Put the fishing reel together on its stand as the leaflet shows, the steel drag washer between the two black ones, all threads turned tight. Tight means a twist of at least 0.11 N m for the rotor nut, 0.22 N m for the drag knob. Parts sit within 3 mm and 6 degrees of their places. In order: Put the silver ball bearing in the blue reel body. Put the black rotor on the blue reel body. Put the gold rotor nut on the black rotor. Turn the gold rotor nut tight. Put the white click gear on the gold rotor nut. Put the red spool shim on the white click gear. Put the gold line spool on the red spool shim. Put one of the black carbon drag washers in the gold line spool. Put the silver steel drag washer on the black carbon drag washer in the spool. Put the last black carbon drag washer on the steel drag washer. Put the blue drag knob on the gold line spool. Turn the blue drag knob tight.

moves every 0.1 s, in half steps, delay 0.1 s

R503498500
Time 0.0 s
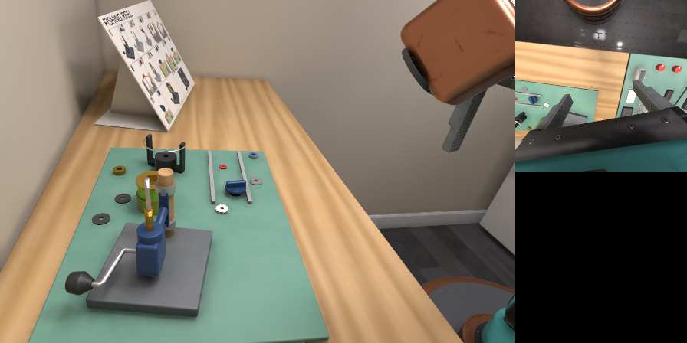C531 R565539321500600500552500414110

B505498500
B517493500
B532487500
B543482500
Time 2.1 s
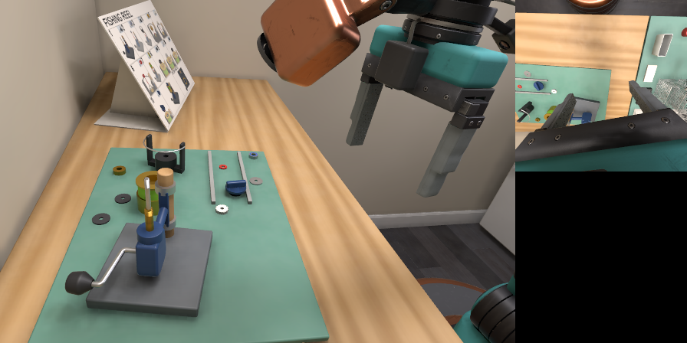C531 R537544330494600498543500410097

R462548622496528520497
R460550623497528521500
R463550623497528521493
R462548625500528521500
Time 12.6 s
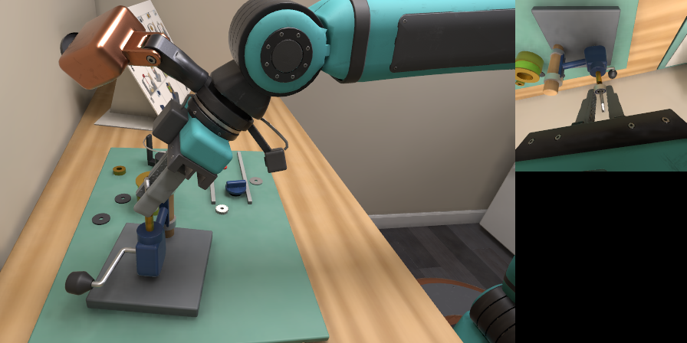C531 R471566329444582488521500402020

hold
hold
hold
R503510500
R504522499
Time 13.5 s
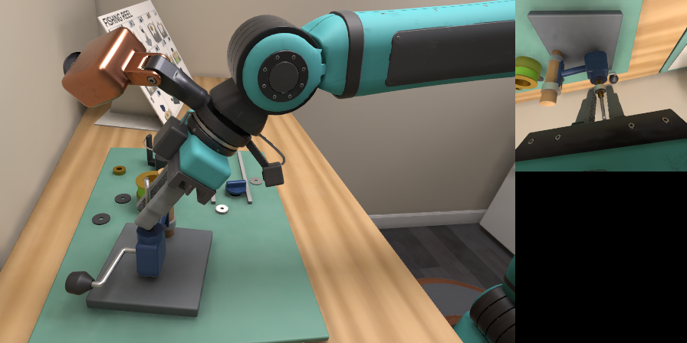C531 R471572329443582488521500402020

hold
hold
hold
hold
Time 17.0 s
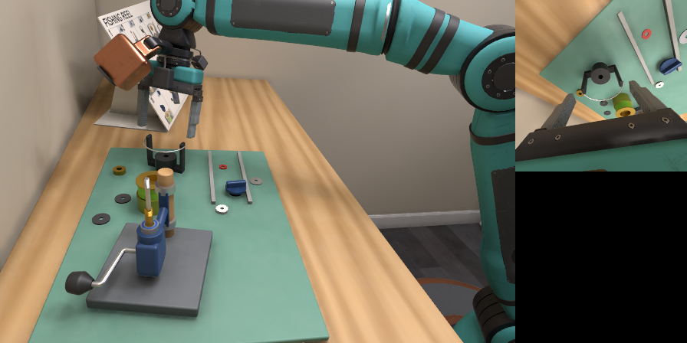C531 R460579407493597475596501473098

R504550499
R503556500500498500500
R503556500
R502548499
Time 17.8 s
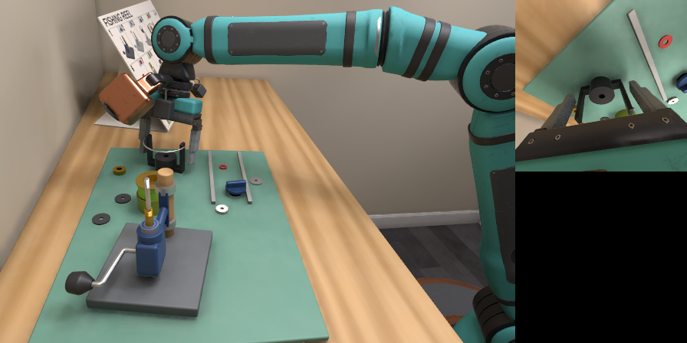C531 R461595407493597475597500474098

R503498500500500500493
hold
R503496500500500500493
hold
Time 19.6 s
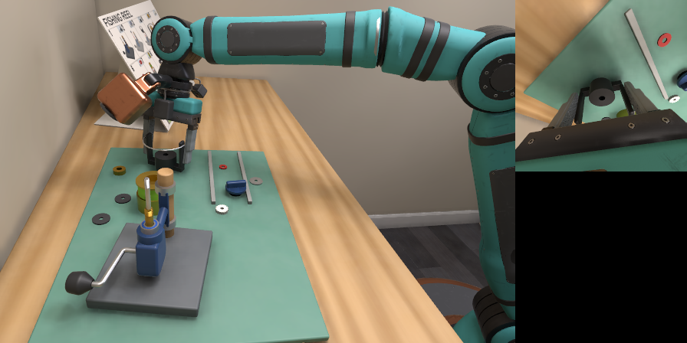C531 R460594407494597475595498469082

R504438489507546486500
R505438485507546486500
R504442480507548486500
R506446476507548489500
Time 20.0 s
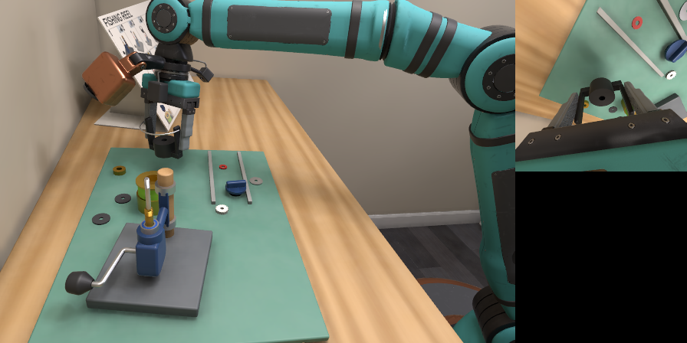C531 R461584406496598480585493447082

R507448471507548489500
R508452467508546491500
R509456461508546491500
R511458457508548491500
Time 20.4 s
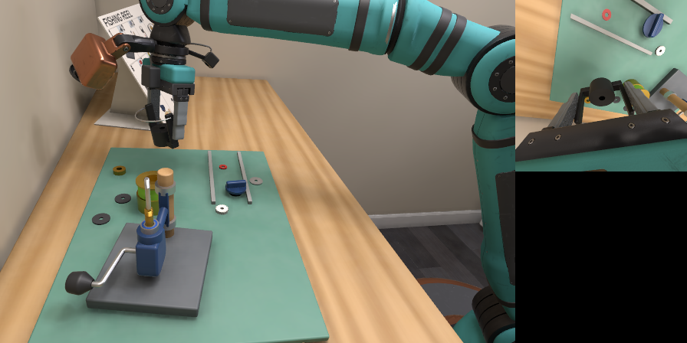C531 R461576402498599485566490426082

R511462451508548491500
R511464448509548492500
R510466444508548494500
R512468440509548495500
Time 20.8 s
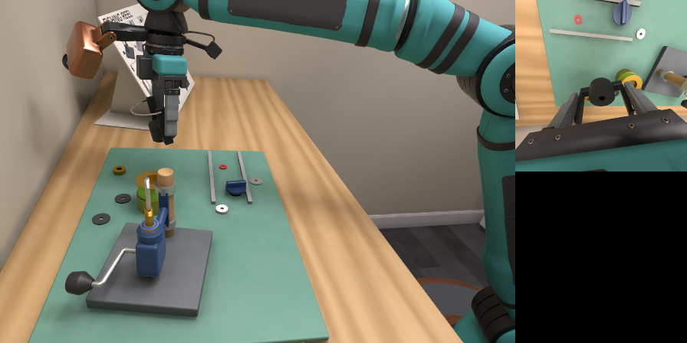C531 R463570393500600490540491409082

R513468439509548495500
R513470439509548495500
R513470439510548497500
R512472437509548498500
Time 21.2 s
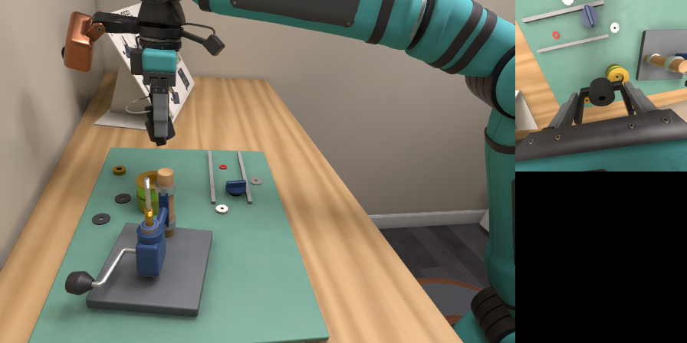C531 R464565385501600495516495401082

R512472437509548498500
R512470437509548498500
R512470440510548499500
R513470439510548499500
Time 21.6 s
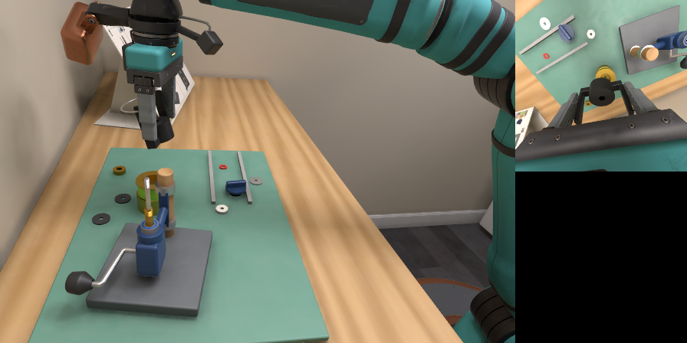C531 R466561374501600500488500401082

R513470439510548499500
R513470439510548502500
R512470437510548502500
R513470439511548504500
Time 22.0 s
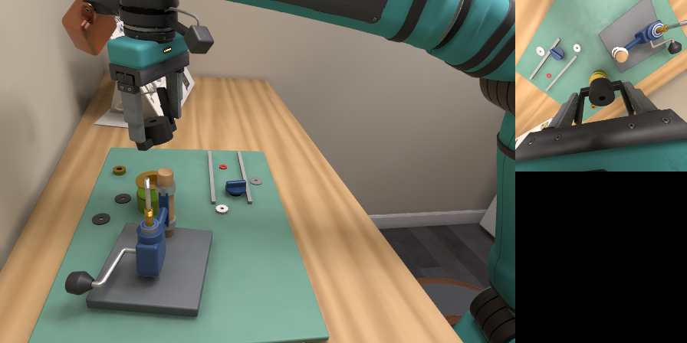C531 R467557364502600505461505408082

R513470439510548505500
R513472439510548505500
R513472439510548505500
R513470439510548505500
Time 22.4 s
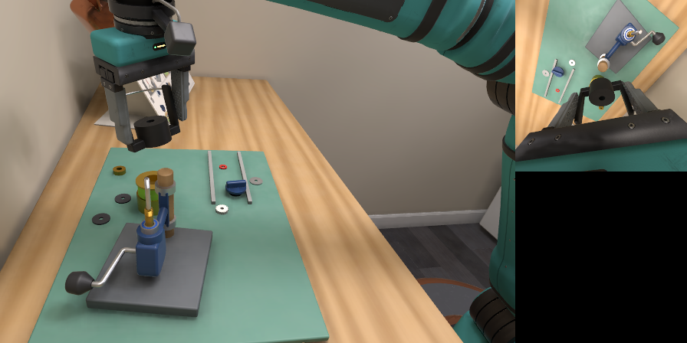C531 R469553354502599510437509423082

R511472438509548508500
R512472437509548508500
R512472437509548508500
R513472439509548508500
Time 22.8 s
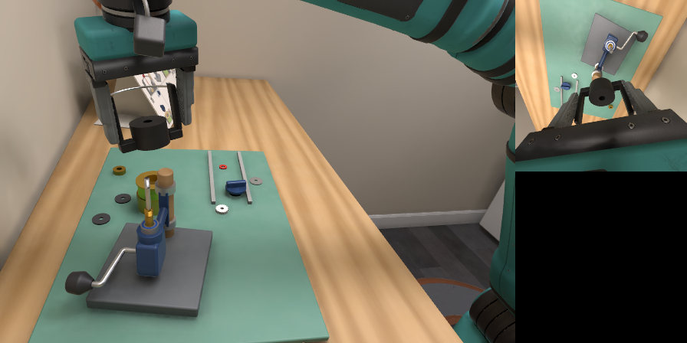C531 R470548344501599515418510444082

R512474440509548511500
R512476443509546511500
R512486450508546512500
R509500461508546512500
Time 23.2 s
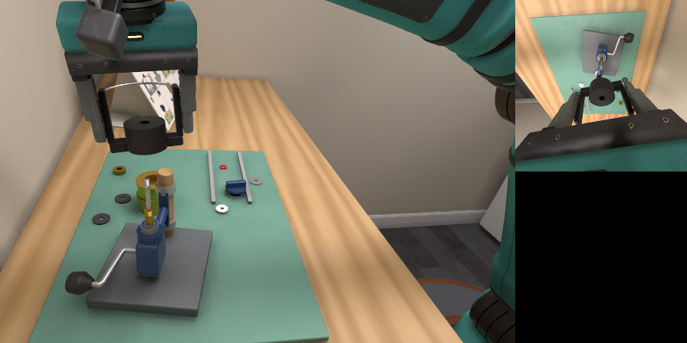C531 R472544333501598521404507473082

R506516474508542512500
R505524485506536510500
R505522493505522506500
R505510496503512503500
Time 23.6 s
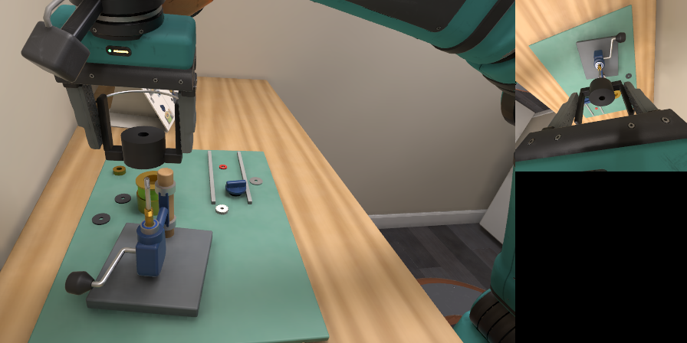C531 R473547329500597525400501496082

hold
hold
hold
R503512500
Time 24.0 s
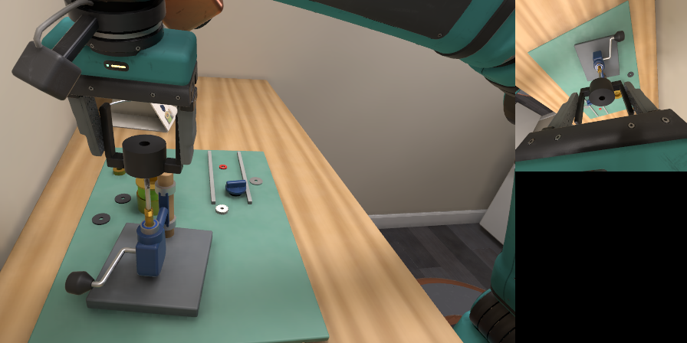C531 R473548329500597526400500500082

R504526499
R504542499
R504550499
R502554499
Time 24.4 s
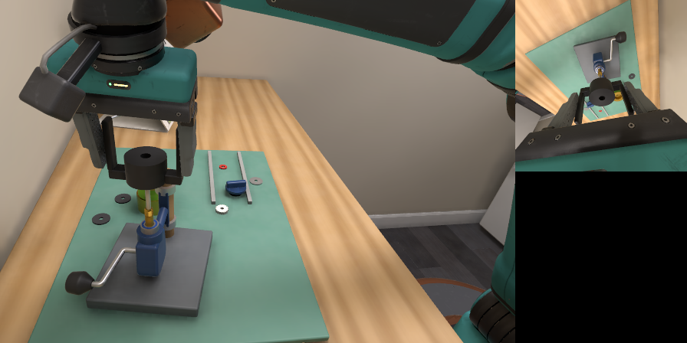C531 R473554329500597526400500500082

R502556499
R502552499
R504546499
R504532499
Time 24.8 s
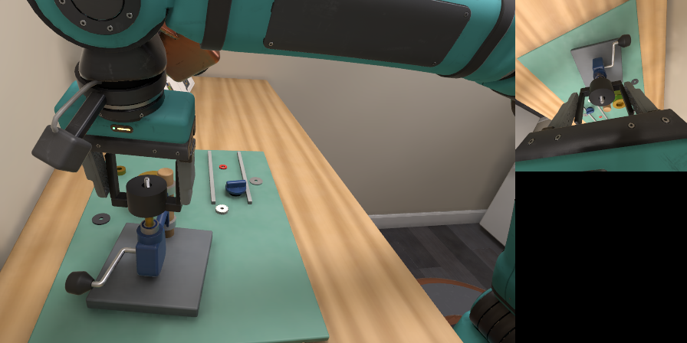C531 R473562329500597526400500500082

R504520499
R503512500
R503508500
hold
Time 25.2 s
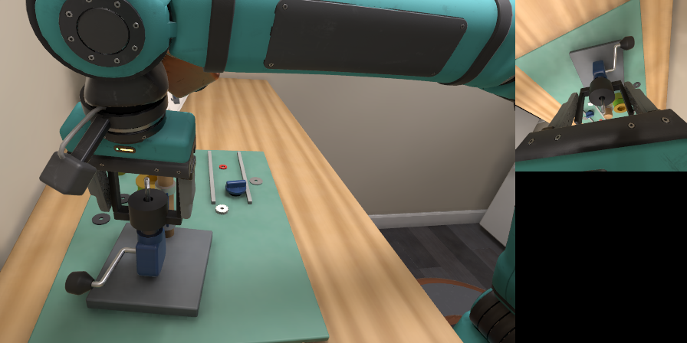C531 R473567329500597526400500500082

hold
hold
R502506499
R503514500
R503522500
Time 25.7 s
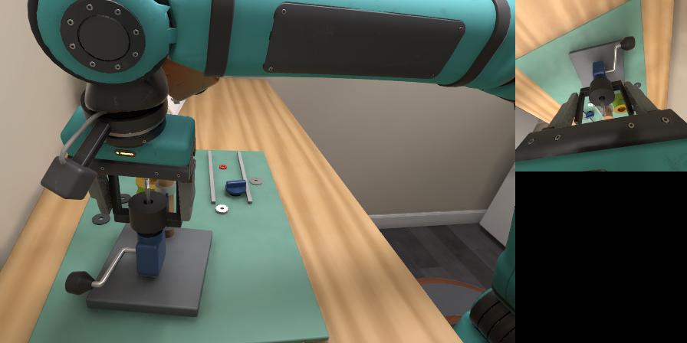C531 R473568329500597526400500500082

R504520499
R504516499
R503510497501500502515
R502506499
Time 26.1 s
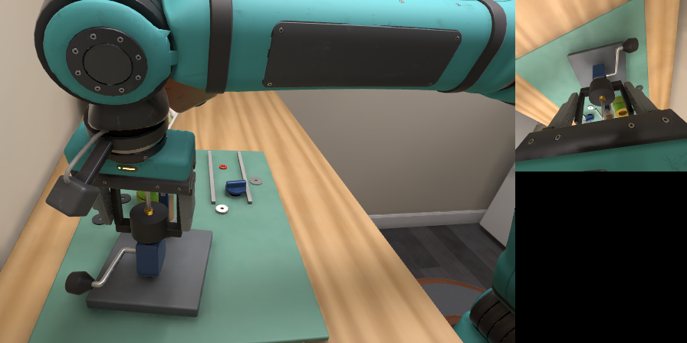C531 R473572329500597526400500500085

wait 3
R503496500
hold
hold
R503482495
